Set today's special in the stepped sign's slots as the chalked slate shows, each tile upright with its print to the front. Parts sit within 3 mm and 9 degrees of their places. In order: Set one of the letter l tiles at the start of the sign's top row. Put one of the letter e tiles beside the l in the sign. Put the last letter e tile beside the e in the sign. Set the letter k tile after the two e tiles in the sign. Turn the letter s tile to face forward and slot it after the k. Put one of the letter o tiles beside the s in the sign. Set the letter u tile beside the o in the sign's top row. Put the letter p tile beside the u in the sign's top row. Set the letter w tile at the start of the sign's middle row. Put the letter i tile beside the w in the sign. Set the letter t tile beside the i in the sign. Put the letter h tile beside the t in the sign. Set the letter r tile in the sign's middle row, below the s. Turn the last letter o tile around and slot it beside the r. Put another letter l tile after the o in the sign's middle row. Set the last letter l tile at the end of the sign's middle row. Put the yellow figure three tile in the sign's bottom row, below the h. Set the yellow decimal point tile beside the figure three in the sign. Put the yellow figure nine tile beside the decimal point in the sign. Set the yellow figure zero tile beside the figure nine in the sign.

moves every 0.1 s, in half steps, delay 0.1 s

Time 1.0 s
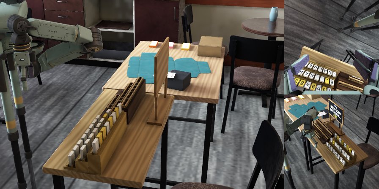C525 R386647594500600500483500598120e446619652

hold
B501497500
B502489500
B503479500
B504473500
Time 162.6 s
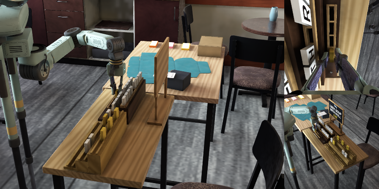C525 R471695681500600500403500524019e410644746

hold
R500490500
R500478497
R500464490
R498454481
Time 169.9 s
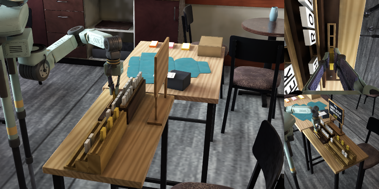C525 R468691671500600500403500524012e416641743

R500516500
R500516500
R500514500
hold
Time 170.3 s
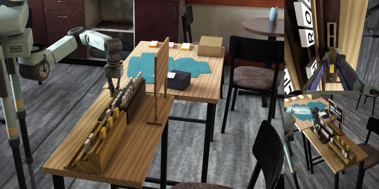C525 R468694671500600500403500524012e416643743

hold
hold
R500500500500500500507
hold
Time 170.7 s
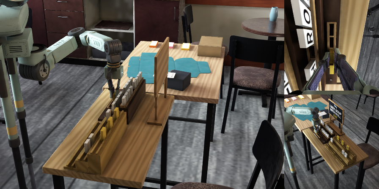C525 R468695671500600500403500524012e416643743

hold
hold
hold
hold
R500490500
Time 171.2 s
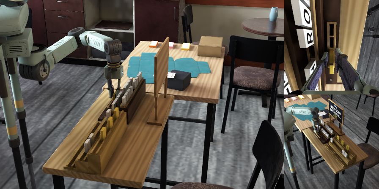C525 R468695671500600500403500524019e416643744

R500476500
R501460494
R500450484
R501444460
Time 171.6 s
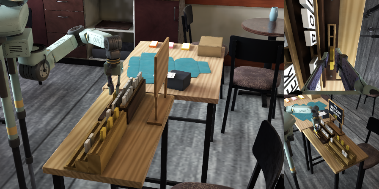C525 R468690670500600500403500524019e416641743

R501442435
R502452415
R501462401
R500472393
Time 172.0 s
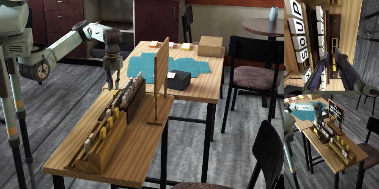C525 R469677655500600500403500524019e425632735

R502478392
R501480395
R500478391
R500480391
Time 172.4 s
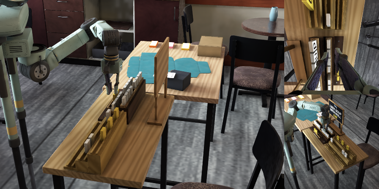C525 R469672631500600501403500524019e439624718

R502480392
R503478391e552506403
R502480392e548514401
R500482393
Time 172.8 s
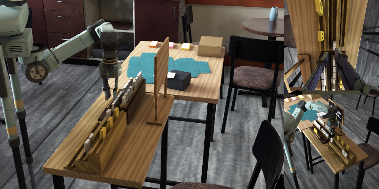C525 R469667607500600501403499524019e450621696

R500482396
R501486398
R503496407
R503508425
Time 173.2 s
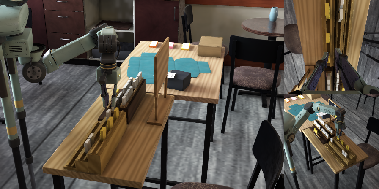C525 R469664587499600501403499524019e455620674

R501518445
R501526470
R502528490
R503520500
